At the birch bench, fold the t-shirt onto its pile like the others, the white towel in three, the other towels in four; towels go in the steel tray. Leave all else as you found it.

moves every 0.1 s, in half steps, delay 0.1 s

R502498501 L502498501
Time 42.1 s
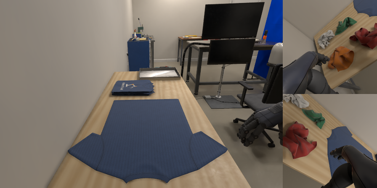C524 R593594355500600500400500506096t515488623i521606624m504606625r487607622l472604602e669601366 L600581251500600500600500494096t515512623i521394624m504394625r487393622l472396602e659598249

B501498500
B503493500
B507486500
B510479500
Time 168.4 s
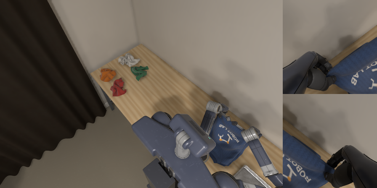C553 R636801377498600498577503563006t514534624i522554626m504555625r487549622l473550609e638758285 L605801418499600499418498442004t518461624i521440625m504445626r487448621l473447609e554792348

R511534512 L511534512498500501500
R515540515498500501500 L515542515499500503500
R516540516 L516540516499500503500
R516538516499500503500 L516538516
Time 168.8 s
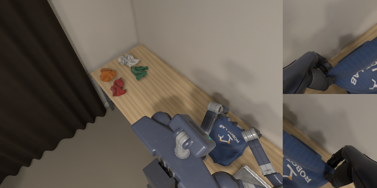C553 R640810380498600497577504563006t514534624i522554626m504555625r487549622l473550609e637762287 L608810421497600498418496442004t518461624i521440625m504445626r487448621l473447609e553794351

R518538515499500503500e498514513 L516538516498500501500
R518538515e498512513 L518540515497500504500
R518536515499500503500e497514515 L518538515
R518536515497500504500e496516518 L518538515499500503500
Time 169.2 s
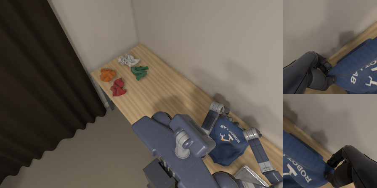C553 R644818383495600496577506563006t514534624i522554626m504555625r487549622l473550609e636765290 L613819424495600496419494442004t518461624i521440625m504445626r487448621l473447609e553795354

R518538515e496514518 L519538517
R519538517498500501500 L519536517498500501500
R520536516499500503500 L518536515496500502500
R518538515497500504500 L518538515
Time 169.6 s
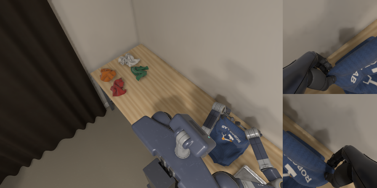C553 R649827387493600495577509563006t514533624i522554626m504555625r487549622l473550609e636768294 L617827428493600494419491442004t518461624i521440625m504445626r487448621l473447609e554795358

R517538514 L518538515499500503500
R518538515498500501500 L518538515499500503500
R518538515498500501500 L518536515498500501500e513492520
R518536515499500503500 L518538515498500501500
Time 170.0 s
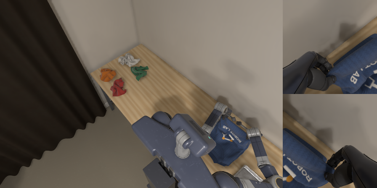C553 R653836390491599493577512563006t514533624i522554626m504555625r487549622l473550609e634772299 L622836431491599493419488443004t518461624i521440625m504445626r487448621l473447609e556795362

R517538514499500503500e495508528 L519538514499500503500
R517538514498500501500 L517538514499500503500
R519538514498500501500 L515538515496500502500
R518538515497500504500 L515540515496500502500
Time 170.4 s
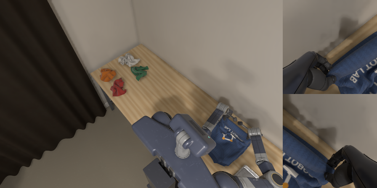C553 R658845394489599491576514563006t514533624i522554626m504555625r487549622l473550609e632774304 L626845434488599491419485443004t518461624i521440625m504445626r487448621l473447609e558794368

R515538515 L518540515499500503500
R514540513498500501500 L517540514499500503500
R513536511498500501500 L513536511
R508522507498500501500 L508520507
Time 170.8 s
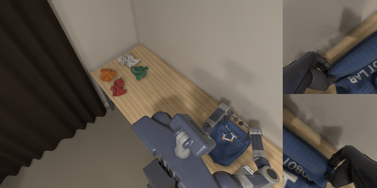C553 R661854397487599489576517563006t514533624i522554626m504555625r487549622l473550609e629778311 L630854438486599490420483443004t518461624i521440625m504445626r487448621l473447609e560792375

L501504502500500500500
hold
hold
hold
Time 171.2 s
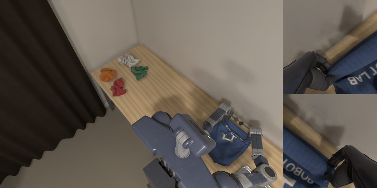C553 R662855397487598489576517563006t514533624i522554626m504555625r487549622l473550609e629778312 L631855438486598490420483443004t518461624i521440625m504445626r487448621l473447609e560792376

hold
hold
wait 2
R504500503499500503500 L502502504498500501500
R508504507497500504500 L508506507496498505500
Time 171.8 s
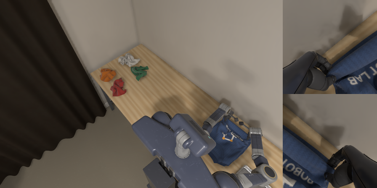C553 R662855397487598489576518563006t514533624i522554626m504555625r487549622l473550609e629778313 L631855438486598490420483443004t518461624i521440625m504445626r487448621l473447609e560792377

R509506509496500505500 L510508510496498505500
R509506509496500505500 L508508510496500505500
R511506508496500505500 L509506509496500505500
R508504507497502504500 L508504507497500504500
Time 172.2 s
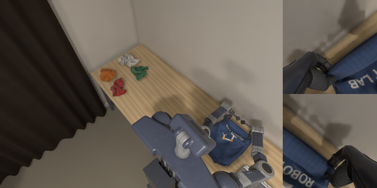C553 R665857399483597486575522562006t514533624i522554626m504555625r487549622l473550609e626778320 L633857440482597486421477443004t518461624i521440625m504445626r487448621l473447609e562787385

R504502503 L502500504
R499498498500500500500
hold
R496498497
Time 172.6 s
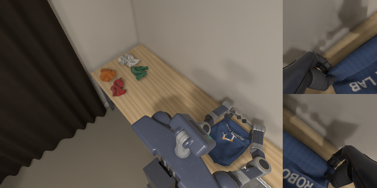C553 R666857400481597485575524561006t514533624i522554626m504555625r487549622l473550609e625777322 L634857441481597486421476443004t518461624i521440625m504445626r487448621l473447609e563786387

hold
hold
hold
R495498498
hold
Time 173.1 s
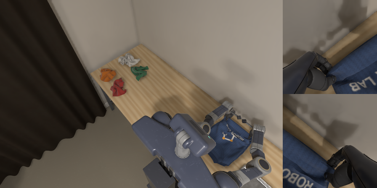C553 R666857400481597485575524561006t514533624i522554626m504555625r487549622l473550609e625778322 L634857441481597486421476443004t518461624i521440625m504445626r487448621l473447609e562786387

hold
hold
R499496498
R502496499t502506498i499499499m500501500r499505501l498505501 L499496503t498495498i500501499m500499499r500495501l499495501
R503496501501500497500t501493501i500513501m499513501r499517501l497517502 L499496503502500499500t497510500i500490500m500488500r500484502l498487502
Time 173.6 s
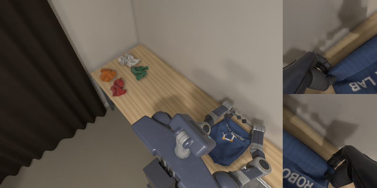C553 R666857400481597485575524561007t514533624i521554626m504556625r487550622l472551610e625777322 L635857441481597486421476444004t518462624i521440625m504445626r487448621l473446609e563786387

R501496502t501482500i499520500m500521500r499528501l498525501 L499496503t497522500i500482500m500476500r500474501l498477501
R502496499501500497500t501480501i500523500r500521500l501522500 L499498503501500497500t497525501i500481501r501480500l500481500
R502496499t500485500i500516499m500514499r501511499 L501496502501500497500t499518500i500488500r501489499l500484499
R502496499502500499500m500507500r501507499l502508498 L499494503502500499500t500508500m500494500r500494499l502491498
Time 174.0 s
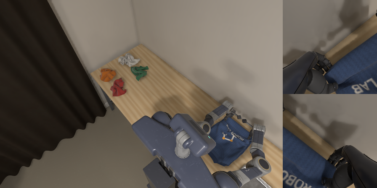C553 R667857400483597485575522562047t515515625i521578626m504577625r487575623l471577611e625777322 L635857442482597487421478443049t515485625i521420626m504422626r488423622l471422610e563786388

R501492502504500498500t500498500l501506498 L499490503503500496500r500496499
R501484502504500495500 L501484502503500494500l501498499
R500474500505500493500 L500478500505500493500
R500468500506500490500e514484481 L500470500507500492500
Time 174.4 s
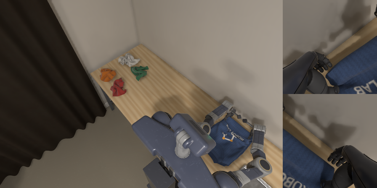C553 R668854401486598488576518562052t515513625i521580625m504580625r487580622l472583609e627777320 L636854443486598490420482443053t515487624i521419625m504419626r488420621l472417609e562787385

R499466498508500489500 L498466501507500492500
R495460496509500491500 L494460497507502492500e502502470
R488454491507500492500 L488454491506502490500
R481446486507500492500 L481446486506500490500
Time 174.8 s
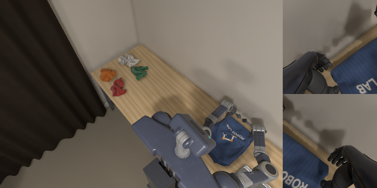C553 R668846401493600494577509563052t515513625i521580625m504580625r487580622l472583609e631773312 L636846442493600495419491443053t515487624i521419625m504419626r488420621l472417609e562789377

R474442482507500492500 L472442483507500492500
R469440476507500492500 L465442478507500492500
R464442467505498493500e515480448 L458442477505500493500
R458448452504498495500e513480440 L443448474503500494500
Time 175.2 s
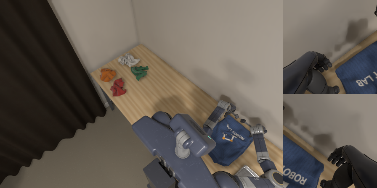C553 R662833396500600500577500564052t515513625i521580625m504580625r487580622l472583609e635770300 L629833438499600500418500442053t515487624i521419625m504419626r488420621l472417609e558793365

R448456439503500496500e506488433 L426454470503500496500e472520454
R444458431503500496500e502492428 L415458467501500497500e468522454
R442458427e499492428 L411460467501500497500e463526461
R441458425502500499500e495492428 L409462468501500497500e461526467
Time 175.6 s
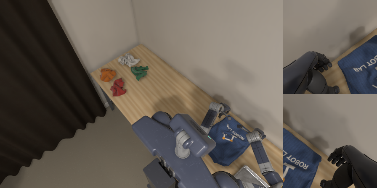C553 R651823381503600502577496564052t515513625i521580625m504580625r487580622l472583609e635767284 L613823431503600502418504442053t515487624i521419625m504419626r488420621l472417609e550799355

R441460425501500497500e491490430 L409460468502500499500e461524471
R441462425501500497500e487488432 L409460468502500499500e461522476
R441460425501500497500e484488433 L409462468501500497500e462520477
R441460425501500497500e480486434 L409462468e467516482
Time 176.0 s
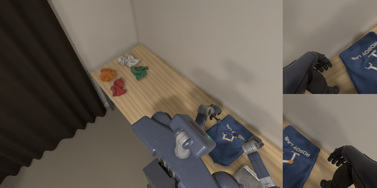C553 R639814364506600505577492563052t515513625i521580625m504580625r487580622l472583609e633765268 L594814424506600505419508442053t515487624i521419625m504419626r488420621l472417609e541804348

R445464432e478486439 L415464469499500498500e470514487
R463478458500500500500e486490467 L446478481500500500500
R486492487e496496489 L481494494
hold
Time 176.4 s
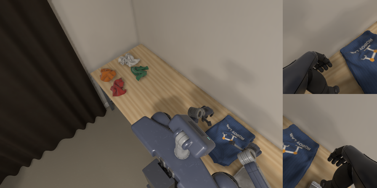C553 R631809354507600506577491563052t515513625i521580625m504580625r487580622l472583609e629763259 L582809419507600506419509443053t515487624i521419625m504419626r488420621l472417609e536806346

hold
hold
hold
hold
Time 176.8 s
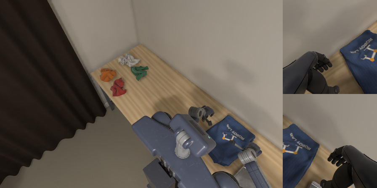C553 R632809355506600505577492563052t515513625i521580625m504580625r487580622l472583609e629763259 L583809419506600505419508442053t515487624i521419625m504419626r488420621l472417609e536806346

R496496500
hold
hold
hold
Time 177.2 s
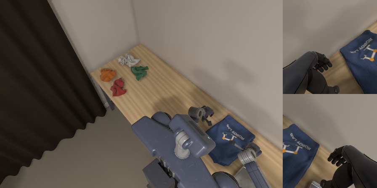C553 R632809355506600505577492563052t515513625i521580625m504580625r487580622l472583609e630763259 L583809419506600505419508442053t515487624i521419625m504419626r488420621l472417609e536806346

hold
Lt504497500i500497500
Lt530482498i501484499m500489501r500495501l500499500
Lt550459486i502463492m500465500r499480500l497491498
Lt549439469i505446476m500444489r497458493l493480493
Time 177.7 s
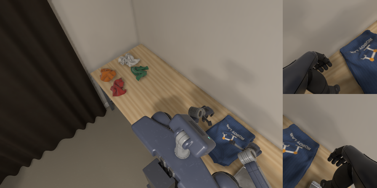C553 R632809355506600505577492563052t515513625i521580625m504580625r487580622l472583609e630763259 L582809419506600505419508442052t533479625i522410625m504413627r488417622l472417609e536806346

Lt520431456i504455474m501443477r495447480l490470484
Lt489443460i503476482m501462477r496458477l491472481
Lt485470478i501491491l495483487
Lm500494494r499491491l498492493
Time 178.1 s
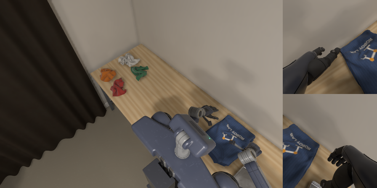C553 R632809355506600505577492563052t515513625i521580625m504580625r487580622l472583609e630763259 L583809419506600505419508442033t564403578i526359600m504350606r483360603l462384592e536806346

Lt495497499l499495495
Rt504502500i500504500m500501500 Lt496498499i500499499
Rt530518498i501516499m500512502r500505500l500501500 Lt497498500
Rt550541486i503544488m500538499r499520500l497508498
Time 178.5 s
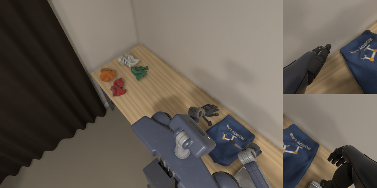C553 R632809355506600505577492563053t518514625i521583625m504581625r487580622l472583609e630763259 L583809419506600505419508442030t556396575i527357597m504347602r482355597l460378586e536806346

Rt549561468i505552477m500558487r497542493l493521492
Rt520569456i504543475m500556477r496549484l490530485
Rt489556461i503520484m500535478r496542477l491528482
Rt487530478i501509492l495519485
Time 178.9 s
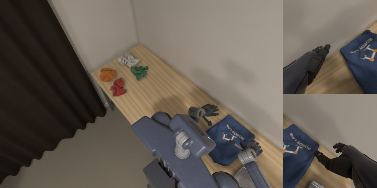C553 R632809355506600505577492563043t573583588i526638603m504644611r484628613l464608599e630763259 L583809419506600505419508442030t556396575i527357597m504347602r482355597l460377585e536806346

Rt488512492i501504496m500506494r499511489l498509491
Rt495504498l499505495
R501514511503498496500 L508514502503502496500
R510538531507496492500 L529540507504504491500
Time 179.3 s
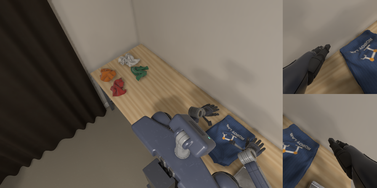C553 R632809355507600506577491563030t557603575i527644597m504654602r482644598l460623586e629764260 L583810419507600505419509443030t556396575i527357597m504347602r482355597l460377585e535807346

R516558546509496491500 L546556509507504487500
R518562549510494490500t501500500 L550562509508504486500
R518562549509494488500e493546524 L550562509508506486500e456522503
R519562547511496487500e492544527 L550562509507506484500e465516508
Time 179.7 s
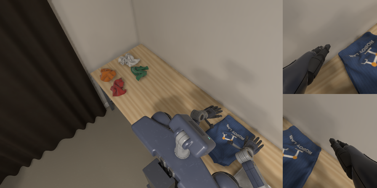C553 R636822365513598513573482565030t556604575i527644597m504654602r482645597l460623585e628775265 L593822421515598510418518446030t556396575i527357597m504347602r482355597l460377585e525812347

R517562548512496489500t497501500 L550562509507506484500e469516510
R517562548512494489500 L550562509508504486500
R517562548511494487500 L550562509510504485500
R520564548511494487500t501500500 L552562508509506484500
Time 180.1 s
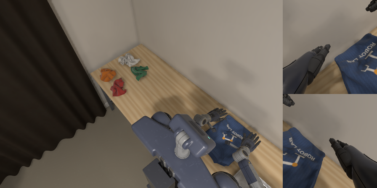C553 R641835376521596521569471566029t554604575i527644597m504654602r482645597l460623585e625785271 L605836424525596514418529451030t556396575i527357597m504347602r482355597l460377585e520815350

R520564548512494489500e477550533 L552562508507506484500
R520562548512496489500e475548537 L550562509508506486500
R518560545512496489500t501500500 L548562508510506485500
R515562540512496489500 L545562507509506484500
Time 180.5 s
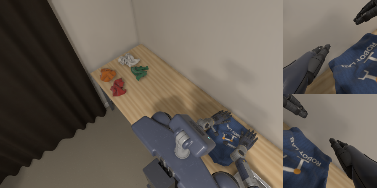C553 R646850387528592529563460566030t556604575i527644597m504654602r482645597l460623585e619796279 L617849426536592519419540457030t556396575i527357597m504347602r482355597l460377585e520817356

R513562532509496491500 L532562505507504487500
R507560521t497501500e469536531 L521562505
R504556511504500498500e474526528 L513556502
R502550504 L504548500
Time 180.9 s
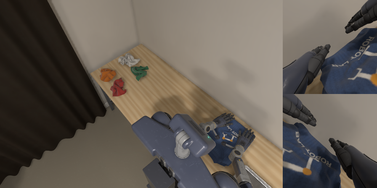C553 R648863394531589534559454566030t556604574i527644597m504654602r482645597l460623585e612804285 L625863427542588521421547460030t556396575i527357597m504347602r482355597l460377585e520818363

R499542498t501500500 L497542499
R498534496 L496534497
R497530499 L497530499
R498528501t501500500 L499528498
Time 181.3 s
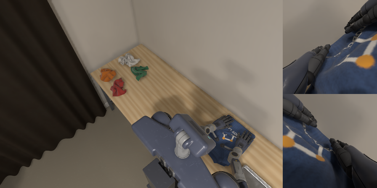C553 R648872394531588535559453566030t556604574i527644597m504654602r482645597l460623585e607808287 L625872427542588521421547460030t556396575i527357597m504347602r482355597l460377585e518819368

R498520501 L497522499
R499508498
Rt497501500
Rt496501500
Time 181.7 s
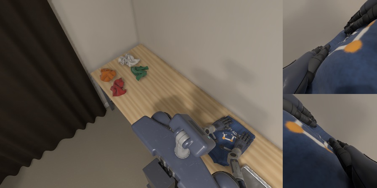C553 R648876394531588535559453565030t557603574i527644597m504654602r482645597l460623585e606809289 L625876427542588521421547460030t556396575i527357597m504347602r482355597l460377585e517820371

Rt497501500
Rt502499500
Rt502499500
R501500502 L500498500
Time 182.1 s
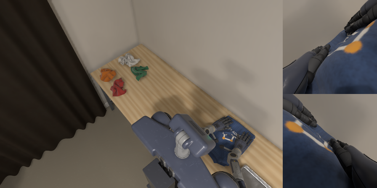C553 R648876394531588535559453565030t555604574i527644597m504654602r482645597l460623585e606809289 L625876427542588521421547460030t556396575i527357597m504347602r482355597l460377585e517820371

hold
R500498500
hold
R499498498 L499498498
hold
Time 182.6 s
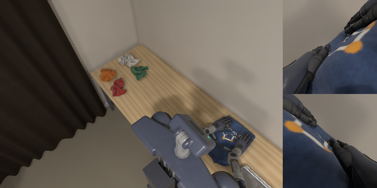C553 R649876394531588535559453565030t555604574i527644597m504654602r482645597l460623585e606809289 L625876427542588521421547460030t556396575i527357597m504347602r482355597l460377585e518820371

R497502499 L499500498
R497506499 L499504498
R499510498 L497504499
R499510498 L497504499
R497508499 L499504498
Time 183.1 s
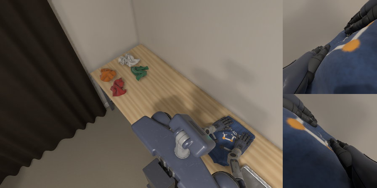C553 R649878394531588535559453565030t555604574i527644597m504654602r482645597l460623585e606809290 L625877427542588521422547460030t556396575i527357597m504347602r482355597l460377585e517820373

R498508501 L497504499t500500499
R500508500 L499502498
Rm501499501 L499504498
R497504499t501500500 L499504498
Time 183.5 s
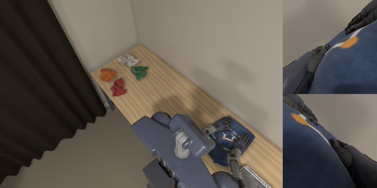C553 R649879394531588535559453565030t555604574i527644597m504654601r482645597l460623585e605809291 L625878427542588521421547460030t555396574i527357597m504346602r482355597l460377585e517820374

R497506499i500500499 L497504499
R499506498l500500499 L497506499
R499506498l500500499 L499506498m501501501r500501501
Rt499500500i499500498r500499501 Lt500500501
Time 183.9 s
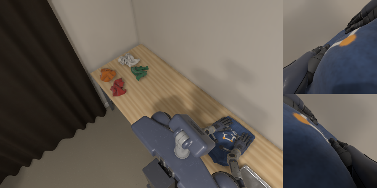C553 R649880394532588535559453565029t556604574i527643598m504653602r482645597l460623586e605809291 L625879427542588522422547460030t556396574i527356597m504346601r482355597l460377585e517820375

R500508500i499500498l500499499 L499504498
Ri499500497r500499502l499499499
Ri500501496l499500498
Ri500503493l499501495 Lm500501502
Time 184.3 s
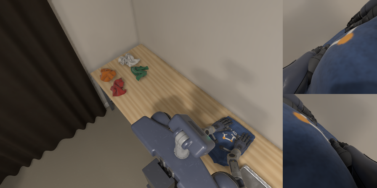C553 R649880394532588535559453565029t555604574i526643598m504654602r482646597l460621587e605809291 L625879427542588522422547460030t556396575i527356597m505346601r482355597l460377585e517820376

Rl499503494
Ri501502498l500502498 Lm500502502
Ri501501500r500499501l500503499 Lt499499500m500501500r500501501
Rl500502500
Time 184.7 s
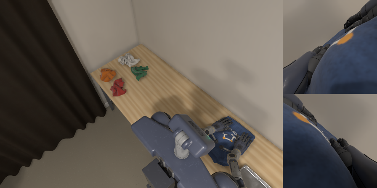C553 R649880394531588535559453565031t555604574i527646592m505654602r482645597l459624582e605809291 L625879427542588522422547460030t556396575i527356597m504347602r482355597l460377585e517820376

R497498499i500499503l501498503 L502492499t499500500m500501501
R497484499t499500501i499498504r500498501 L501482497t495498500
R497472499t498500501i499497504m500499501 L499470498t499500500
R497462499499500498500 L497462499500502500500t494498500m500500501
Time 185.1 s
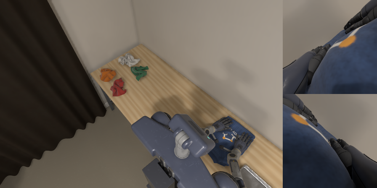C553 R649878394531588535560453565030t555604574i527645595m505653602r482644598l460623585e605809289 L625877427542588521421547460029t554396574i527356597m504347603r482356598l460377585e518820371

R497450499t500501500r500501499 L496452497t499500500m500499499r500499500
R497438499t502500500m500501499e526480481 L496442497t502501500
R496432497e534472479 L495434498
R497428495 L493428499r500500499e513490461
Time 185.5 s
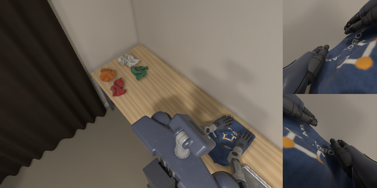C553 R649866394532588535559453565029t555604575i526643597m505653602r482644597l460622585e610806285 L625866427542588521421547461028t553396574i527356597m504349605r482355597l460377585e520818363

R492426489496500502500t501500500 L485424494499498503500m500501500r500499498
R484426479494502506500t501500500 L474426489497498506500m500497496
R475426466491504509500t499500500e538454470 L457428485494496510500r500499498
R466428455489506513500t498501500e537450468 L442430482492494514500r500498497
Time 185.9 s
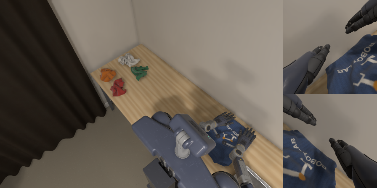C553 R646851390530590532561456566030t557604575i526643596m505654602r482645597l460622585e618798278 L621850425539590520420544459028t555396574i527356597m504351607r482356599l460377585e520816354

R459432447487506514500t499500500e532452467 L436430478489492517500e503484455
R458432445487506514500e527454469 L433432478489492517500r500497497e507482459
R460432444485506515500e524456473 L432432476489494517500m500501500e510482465
R461432446484508513500e522458479 L433432478489494517500m500497496r500497497
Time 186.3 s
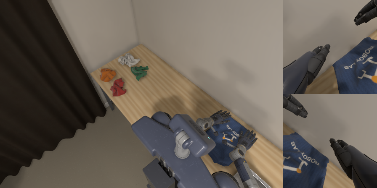C553 R638836378522595522568469567029t555604575i526643596m505654602r482645597l460622585e623788270 L607835420528595515418531452028t555396574i527356597m504350606r483356599l460377585e520813346

R461432446486508512500e520458482 L433432478489494517500r500498497
R461430446487508514500 L433432478491494516500
R461430446485508515500 L435432477491494516500
R461430446485508515500 L436432476489494517500r500499498
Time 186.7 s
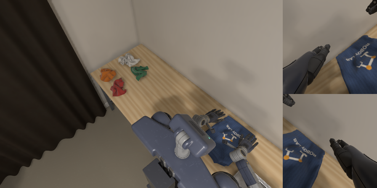C553 R629821365513599511574483565030t555604575i526643596m505654602r482645597l460622585e626780266 L592821415515598509418518445028t555396574i527356597m504350606r483356599l460377585e524809341

R472448461490504510500e513470495 L452448483492496514500r500499498
R487476484496502505500 L478476494
L496494500
hold
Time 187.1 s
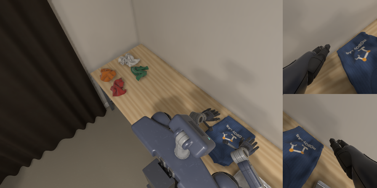C553 R625813358507600505576492564030t555604575i526643596m505654602r482645597l460622585e628776266 L583813412508600505419509442028t555396574i527356597m504350606r483358601l460377585e529807340

L498498501500500500500
hold
Lt501500500
Lt513509505i499506506m500497496r500498497
